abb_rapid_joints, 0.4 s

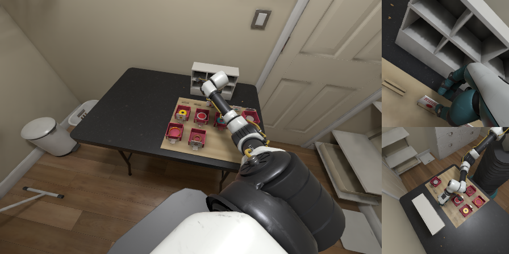R joints 25 43 75 16 -71 42, 501 -610 821, -1 0 -100, 63 -78 0, 16, tips 15 32 124, 23 62 125, 7 63 125, -10 40 66, -21 39 59. Torso joints 295. Base. Head -40 49. Camera 87 -56 1387, 44 -42 -79, -64 -77 5
MoveAbsJ [25.1,42.9,74.9,15.6,-71.5,42.4], vmax, fine, tool0;
g_MoveTo 15.8;
Set_thumb [15.1,31.5,124.2];
Set_index [23.3,61.9,125.4];
Set_middle [6.5,62.7,125.2];
Set_ring [-10.1,40.1,65.7];
Set_little [-21.3,39.3,59.2];
Set_torso [295.2];
Set_base [0.0,0.0,0.0];
Set_head [-40.0,48.9];

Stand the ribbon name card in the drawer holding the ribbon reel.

MoveAbsJ [25.0,42.3,73.3,15.0,-69.8,42.1], vmax, fine, tool0;
g_MoveTo 15.6;
Set_thumb [15.2,32.2,124.2];
Set_index [23.3,61.1,125.4];
Set_ring [-10.2,39.7,64.9];
Set_little [-20.7,38.5,58.6];
